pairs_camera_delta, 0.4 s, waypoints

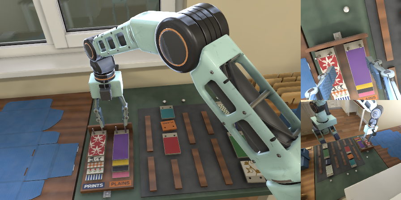R -129 71 847, 4 78 62, 100 -8 3, 68. Camera 703, -5 -78 -62

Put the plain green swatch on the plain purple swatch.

position x=+163 y=+14 z=+8 rotation rx=-0.1 ry=+0.1 rz=-0.2
